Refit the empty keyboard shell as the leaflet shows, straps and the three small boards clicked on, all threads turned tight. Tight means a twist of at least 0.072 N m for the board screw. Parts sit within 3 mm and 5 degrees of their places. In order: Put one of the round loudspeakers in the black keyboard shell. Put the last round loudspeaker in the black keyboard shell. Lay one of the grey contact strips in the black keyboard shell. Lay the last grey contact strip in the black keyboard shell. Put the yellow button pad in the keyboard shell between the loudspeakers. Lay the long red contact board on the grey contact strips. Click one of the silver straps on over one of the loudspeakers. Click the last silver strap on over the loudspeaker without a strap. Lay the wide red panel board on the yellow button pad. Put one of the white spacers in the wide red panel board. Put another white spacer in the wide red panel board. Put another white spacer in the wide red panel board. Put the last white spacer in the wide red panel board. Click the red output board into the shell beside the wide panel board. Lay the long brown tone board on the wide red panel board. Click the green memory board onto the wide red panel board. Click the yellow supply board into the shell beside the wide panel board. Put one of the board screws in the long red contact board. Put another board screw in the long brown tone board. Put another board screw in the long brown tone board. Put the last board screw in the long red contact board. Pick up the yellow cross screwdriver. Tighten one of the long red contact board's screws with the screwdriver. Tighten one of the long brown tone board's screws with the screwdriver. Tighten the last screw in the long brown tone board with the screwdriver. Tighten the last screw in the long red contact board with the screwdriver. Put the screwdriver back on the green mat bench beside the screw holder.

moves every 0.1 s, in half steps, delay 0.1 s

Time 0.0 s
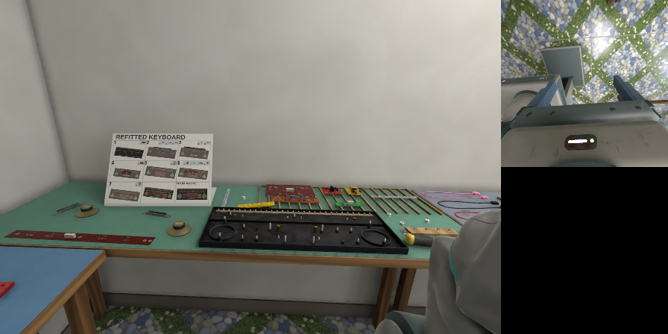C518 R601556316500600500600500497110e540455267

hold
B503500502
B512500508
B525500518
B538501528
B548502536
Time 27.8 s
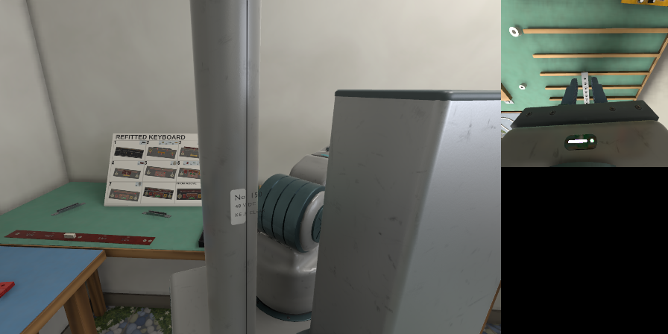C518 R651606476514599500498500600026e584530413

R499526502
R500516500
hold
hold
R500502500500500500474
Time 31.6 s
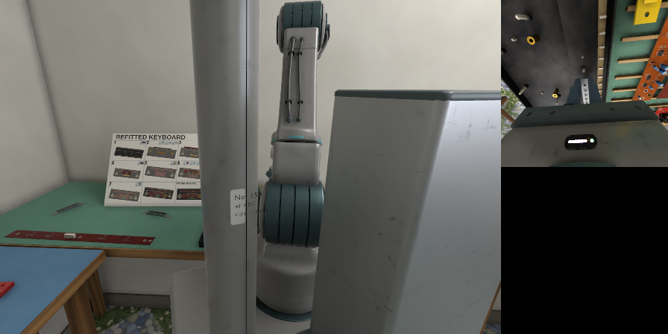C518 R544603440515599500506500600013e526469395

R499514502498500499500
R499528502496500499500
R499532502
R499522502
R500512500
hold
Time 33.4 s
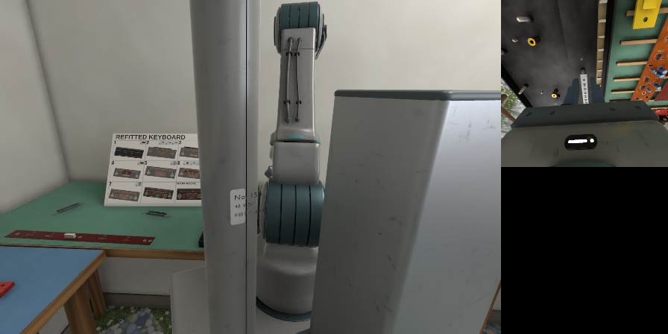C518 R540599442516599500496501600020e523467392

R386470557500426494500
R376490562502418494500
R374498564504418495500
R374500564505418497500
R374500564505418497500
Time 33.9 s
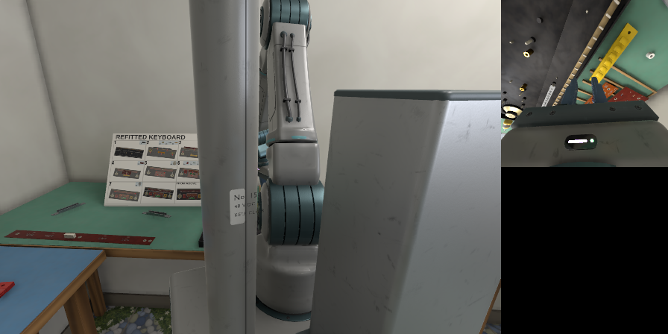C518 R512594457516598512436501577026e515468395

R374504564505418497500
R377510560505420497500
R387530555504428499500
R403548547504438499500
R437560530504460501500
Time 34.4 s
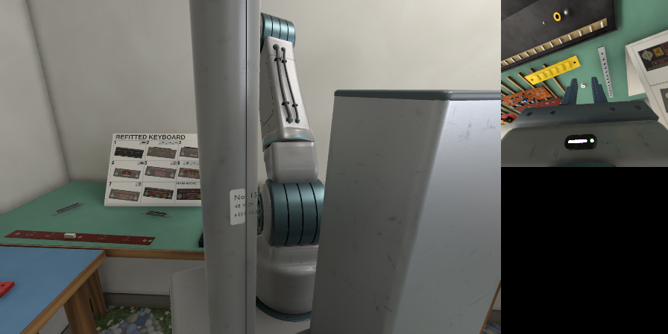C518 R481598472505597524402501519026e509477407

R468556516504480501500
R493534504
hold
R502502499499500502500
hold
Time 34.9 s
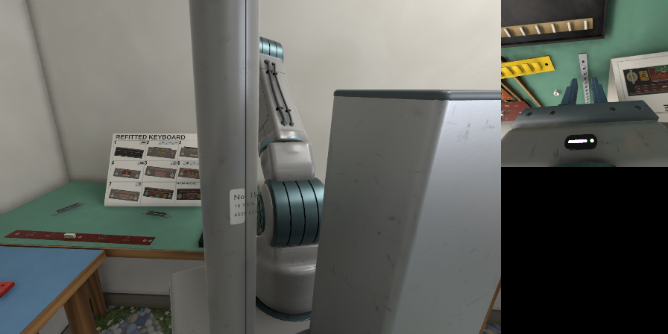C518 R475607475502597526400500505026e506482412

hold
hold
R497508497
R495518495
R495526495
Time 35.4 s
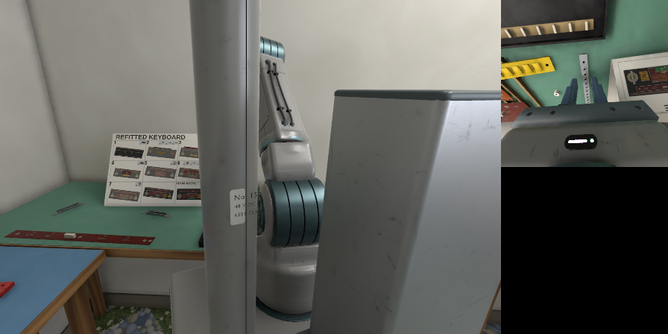C518 R475608474501597526400500505026e505483412

R499524498
R502516501
hold
hold
R500502500500500500474
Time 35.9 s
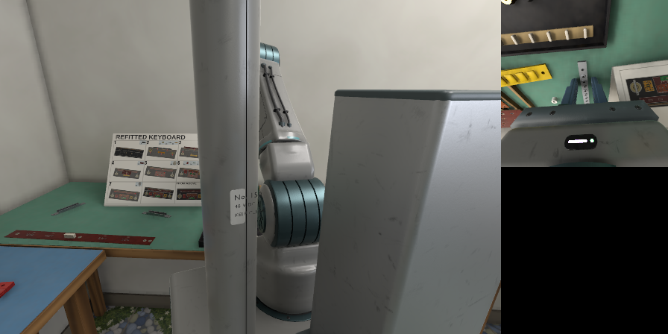C518 R475612474501597526400500505026e504484414

hold
hold
hold
hold
hold
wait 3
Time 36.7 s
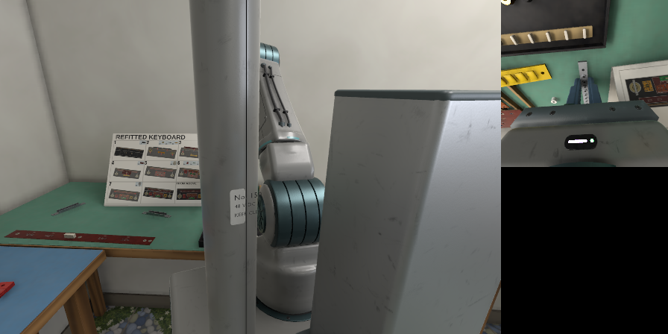C518 R474612474501597526400499505013e504484414

hold
R502480501
R505454495501506498500
R521426477500534500500
R540418455500564500500
R555436437500590500500
R562464428500604500500
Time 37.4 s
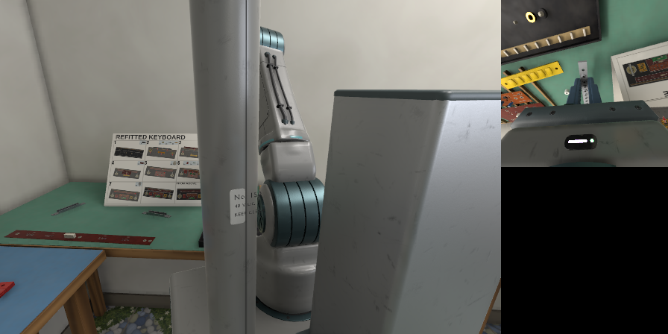C518 R480598468508597525406500533013e504473401

R566490423500612500500
R566502421500612500500
R564514421500612500500
R561522426500606500500
R546534442500582500500
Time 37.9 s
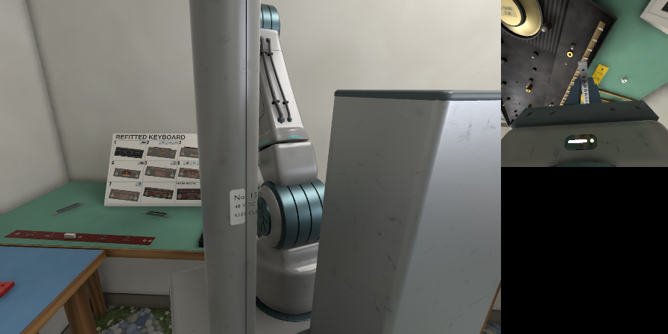C518 R496596449525597507473500596013e500469394

R529540465500552500500
R513530483500524500500
hold
hold
hold
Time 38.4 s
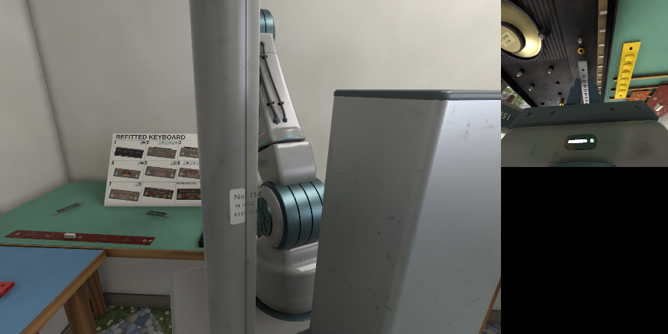C518 R501603442526596499506500600013e499471396

hold
R502514501498498499500
R502528501
R502534501498498499500
R500524500
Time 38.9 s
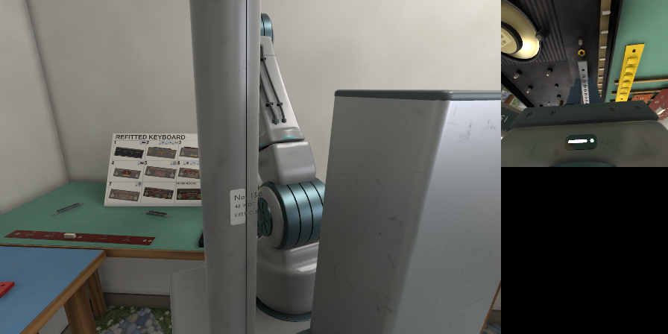C518 R501607442527596498505501600013e498474399

R500512500
hold
hold
R500502500500500500510
R500502500500500500507
hold
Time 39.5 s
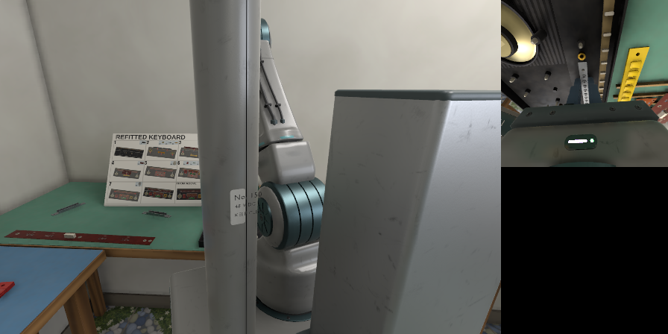C518 R501608442527596498505501600021e497475400

hold
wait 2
R500484500
R501466504499500504500
R499446527500496521500
R496440551499490541520e584472482
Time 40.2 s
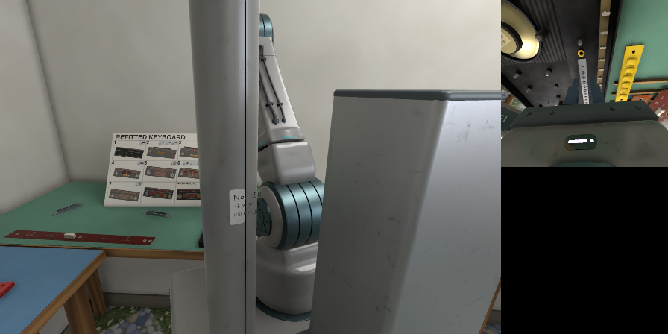C518 R501603444522598498504501600020e502471397

R493456575499486560500e598492507
R490482587499484570500e603518540
R489514590499484570500e613550570
R491536583496484565500
R493548554498490545500
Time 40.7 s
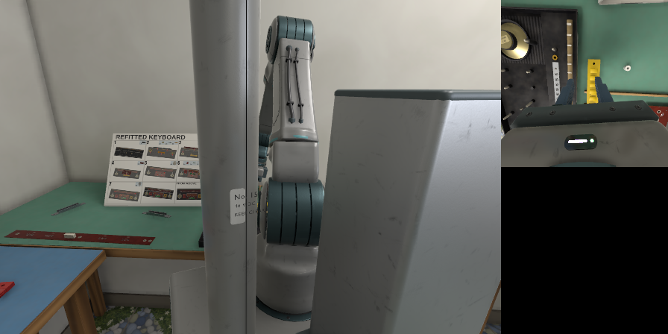C518 R499600464469595496491501600040e528478408

R497544526500496523500
R497528503
R498512499
hold
hold
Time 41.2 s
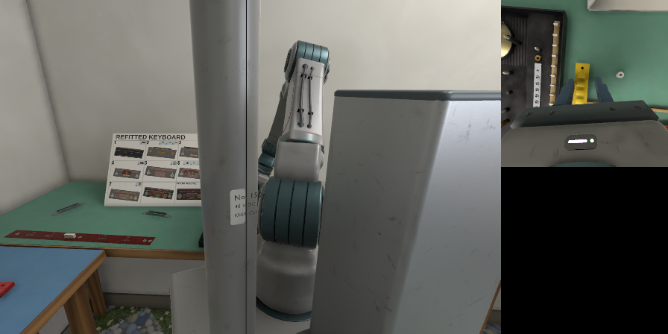C518 R499606467460591495489500599040e535485414

R500484500
R500470500
R501472498500506500500
R499492496500510500500
R501516498
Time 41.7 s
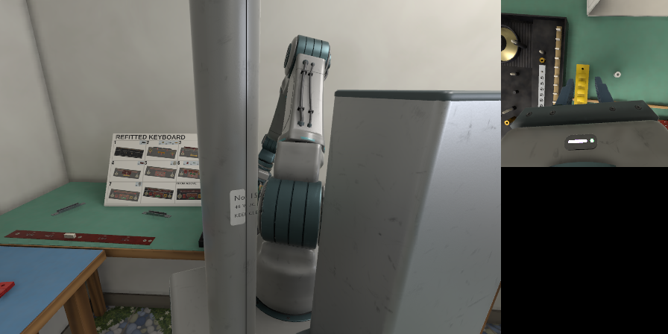C518 R499602467460591497492500600040e534482411

R500530500
R500526500
hold
hold
hold
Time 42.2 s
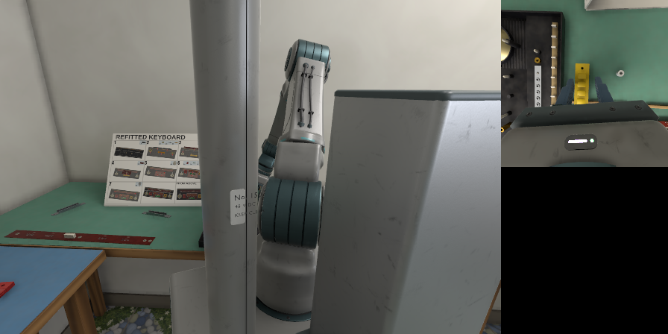C518 R499606467460591497493500600040e535484413

hold
R500484500
R500470500
R500474500
R500492500
R502516501
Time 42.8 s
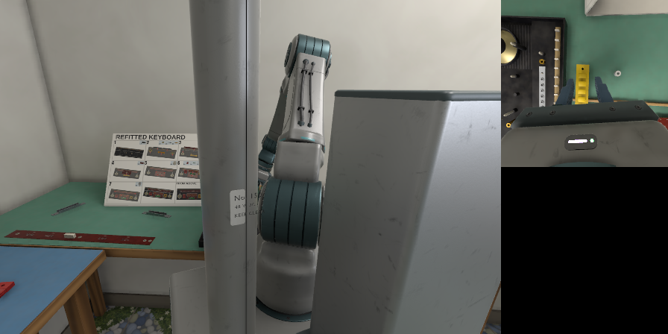C518 R499602467460592497493500600040e534482411

R502528501
R500524500
hold
hold
hold
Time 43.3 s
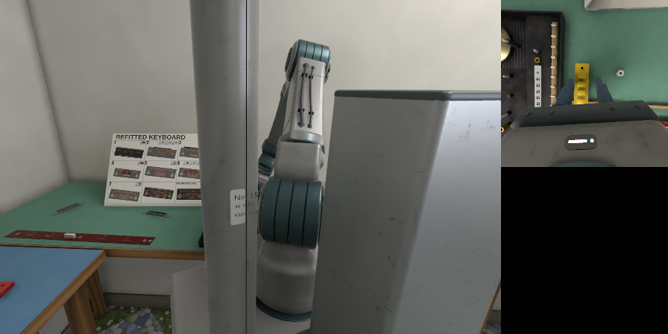C518 R499606467460591497493500600040e535484413

hold
R500484500
R501470498
R501474498
R500492500
R499516502
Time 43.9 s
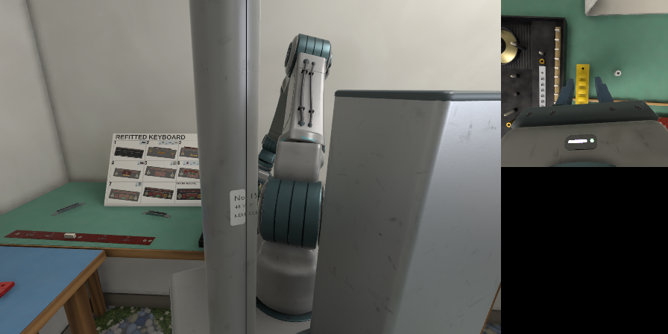C518 R499602467460592497493500600040e534482411

R500530500
R501524498
R500510500
hold
hold
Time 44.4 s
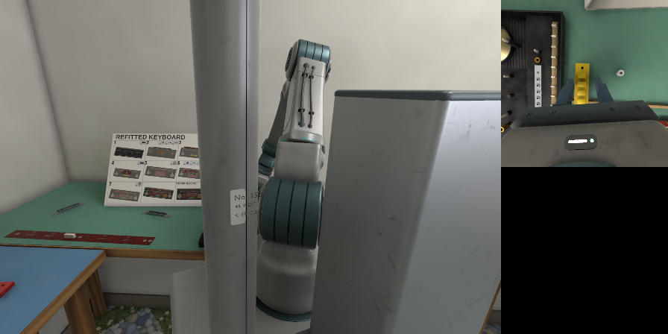C518 R499606467460591497493500600040e535484413

R502484501
R500470500
R500472500
R500492500499500502500
R500516500
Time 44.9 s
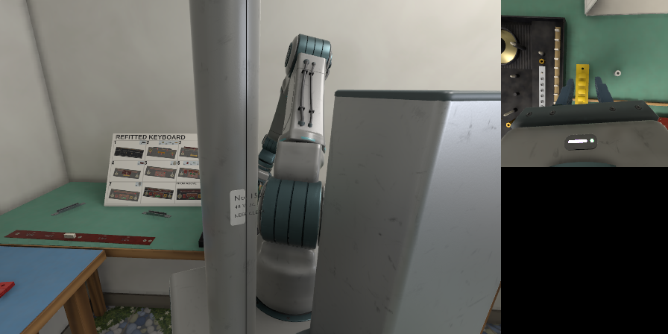C518 R499602467459591497493500600040e535482411

R500530500
R500524500
R500510500
hold
hold
hold
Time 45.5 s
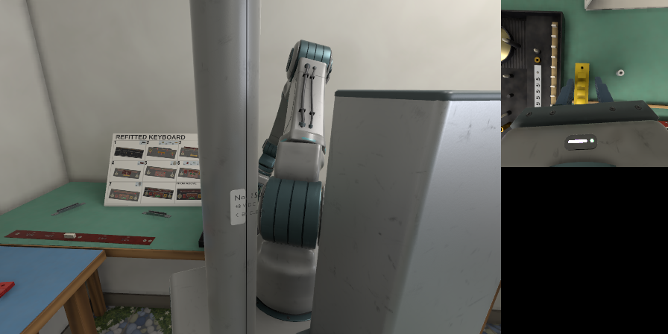C518 R499606467459591497493500600040e536484413

R500484500
R500470500
R500472500
R501490498
R500516500
R500530500
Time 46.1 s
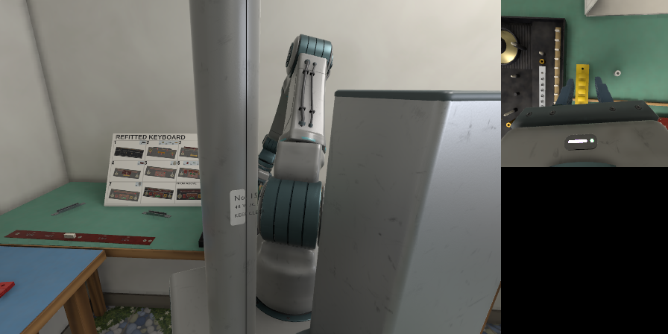C518 R499602467459591497493500600040e535482411

R500526500
hold
hold
hold
hold
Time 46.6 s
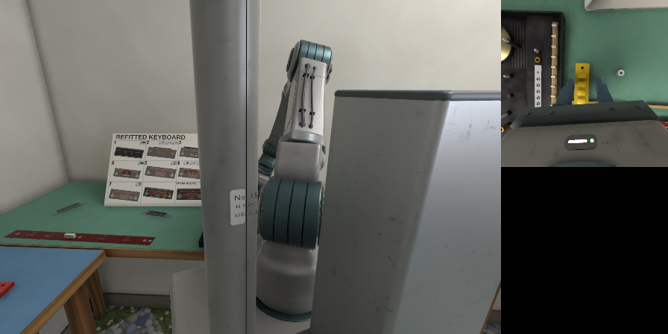C518 R499606467459591497493500600040e536484413

R500484500
R500470500
R500472500
R498490499
R500516500e491506508
R500530500e493514517
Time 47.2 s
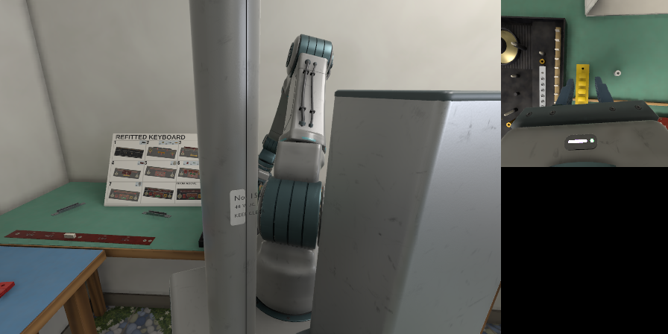C518 R499602467459591497493500600040e535482411

R500526500e498512514
Re503506505
hold
hold
hold
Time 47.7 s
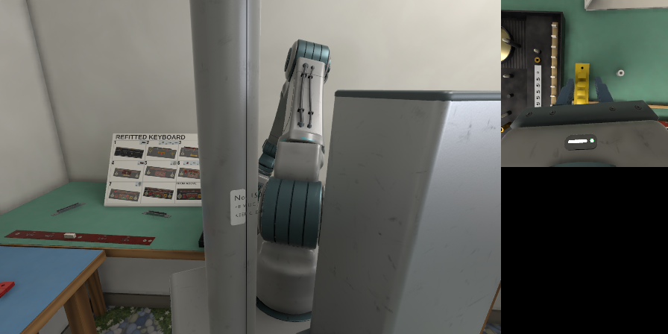C518 R499606467459591497493500600040e535484413

R500484500
R500470500
R500472500
R500490500
R500516500
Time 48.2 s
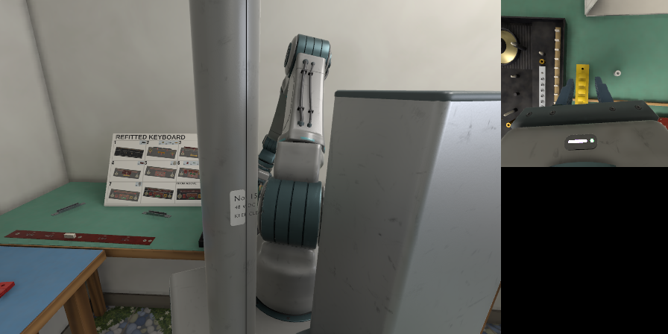C518 R499602467459591497493500600040e534482411

R500530500
R500526500
R500510500
R498500499501500498500
hold
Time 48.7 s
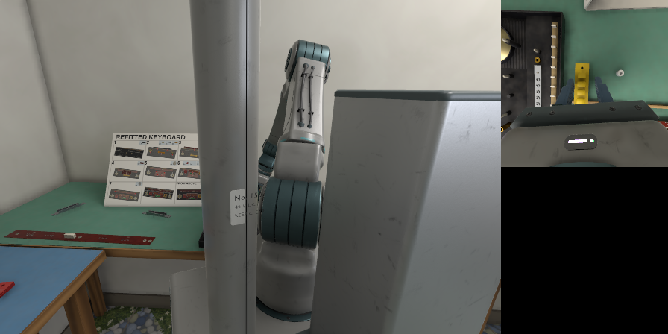C518 R499606467459591497493500600040e535484413

R500500500
R502492499
R502476499
R500470500
hold
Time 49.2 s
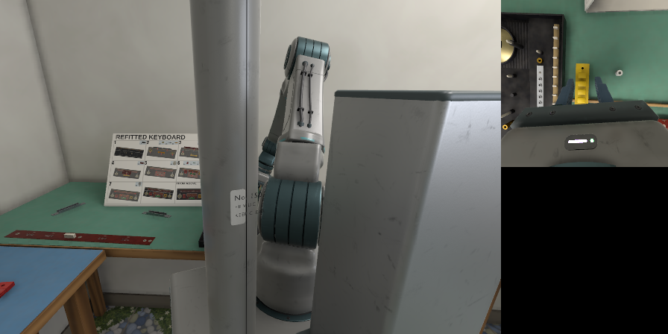C518 R499602467460592497493500600040e534482411

R500504500
R500524500
R500528500
R500518500
hold
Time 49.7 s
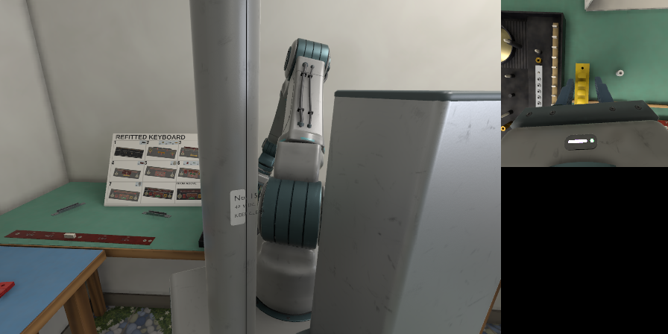C518 R499606467460591497493500600040e534484413

hold
R500484500
R500470500
R500474500
R500492500
